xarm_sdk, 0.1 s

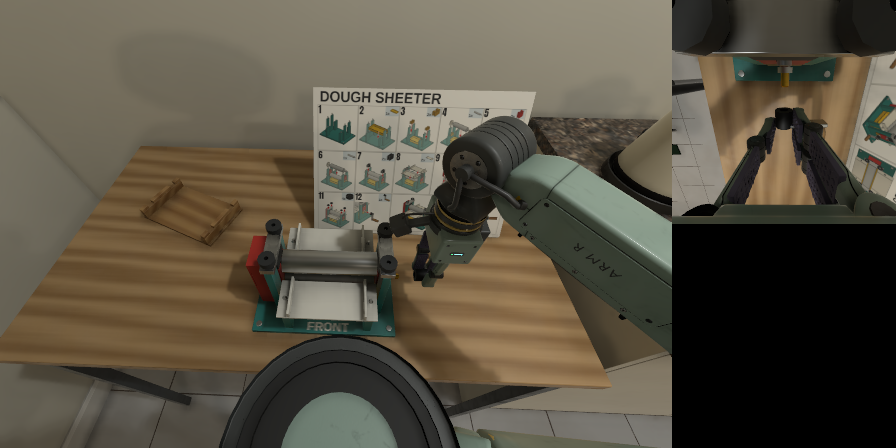R 479 -150 896, -1 1 -100, 100 -1 -1, 21. Base. Head 2 52. Camera 231 2 1340, 62 2 -79, 3 -100 0
arm.set_servo_cartesian([479.1, -150.5, 896.2, -179.7, -0.4, 89.5])
arm.set_gripper_position(148)
base.move(0.0, 0.0, 0.0)
head.move(1.6, 52.0)

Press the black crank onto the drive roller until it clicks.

arm.set_servo_cartesian([479.0, -150.5, 888.2, -179.9, -0.4, 89.4])
arm.set_gripper_position(87)
base.move(0.2, -0.1, 0.0)
